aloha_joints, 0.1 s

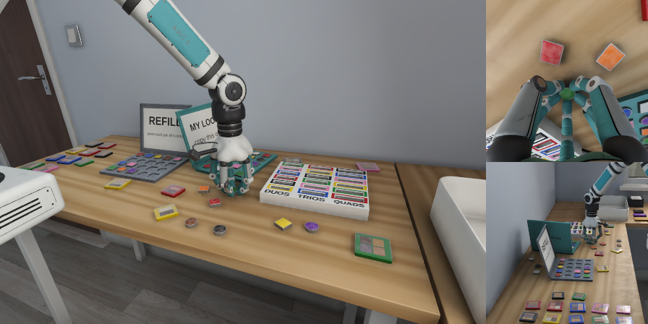R joints 44 30 109 0 41 -41, 427 -351 14, 0 -1 -100, 100 -5 0, 24, tips 0 -20 146, 20 -6 146, 12 17 146, -11 16 146, -18 -6 146. Torso joints 531. Base. Camera -115 -586 333, 86 33 -38, 34 -94 -4
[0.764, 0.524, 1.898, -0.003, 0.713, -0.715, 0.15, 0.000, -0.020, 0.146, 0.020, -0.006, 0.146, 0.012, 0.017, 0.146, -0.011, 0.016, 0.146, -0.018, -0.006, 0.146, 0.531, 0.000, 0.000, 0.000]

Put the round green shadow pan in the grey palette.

[0.763, 0.516, 1.903, 0.001, 0.721, -0.717, 0.06, 0.000, -0.015, 0.144, 0.013, -0.005, 0.143, 0.008, 0.011, 0.143, -0.007, 0.011, 0.144, -0.012, -0.004, 0.144, 0.531, 0.000, 0.000, 0.000]
